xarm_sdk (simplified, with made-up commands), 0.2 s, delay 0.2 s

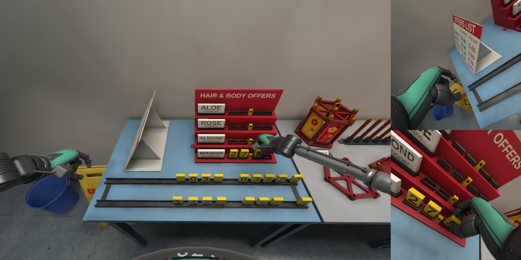R 527 -298 64, 7 -2 -100, 100 1 7, 7, tips 15 36 124, 24 58 125, 6 57 125, -10 43 56, -22 42 51. L 345 378 186, 0 0 -100, -100 0 0, 5, tips 15 -39 124, 21 -82 125, 6 -37 72, -10 -40 66, -22 -39 60. Base. Head 0 46. Camera 80 1 669, 70 0 -72, 0 -100 0
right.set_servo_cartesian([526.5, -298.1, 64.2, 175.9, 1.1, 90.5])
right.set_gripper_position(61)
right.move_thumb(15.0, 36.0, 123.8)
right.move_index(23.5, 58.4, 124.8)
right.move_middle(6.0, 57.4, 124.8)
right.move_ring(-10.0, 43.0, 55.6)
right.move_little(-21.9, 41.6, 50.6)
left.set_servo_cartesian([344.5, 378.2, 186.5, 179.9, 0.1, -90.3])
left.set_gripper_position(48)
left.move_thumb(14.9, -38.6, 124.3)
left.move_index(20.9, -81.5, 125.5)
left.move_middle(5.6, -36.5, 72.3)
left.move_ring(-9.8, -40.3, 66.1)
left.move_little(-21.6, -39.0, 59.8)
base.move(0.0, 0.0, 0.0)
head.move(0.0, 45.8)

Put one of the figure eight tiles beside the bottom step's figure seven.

right.set_servo_cartesian([524.8, -297.6, 56.9, 176.8, 1.0, 90.6])
right.set_gripper_position(48)
right.move_thumb(15.1, 35.1, 123.8)
right.move_index(23.5, 59.5, 124.9)
right.move_middle(6.0, 58.3, 124.8)
right.move_ring(-9.9, 42.6, 55.9)
right.move_little(-21.4, 41.4, 50.9)
left.set_servo_cartesian([345.8, 377.5, 186.0, 179.8, 0.1, -90.3])
left.set_gripper_position(43)
left.move_thumb(14.8, -39.3, 123.6)
left.move_index(21.2, -82.0, 125.6)
left.move_middle(5.6, -36.6, 72.3)
left.move_ring(-9.9, -40.9, 65.3)
left.move_little(-21.4, -39.0, 59.9)
base.move(0.1, 0.0, 0.0)
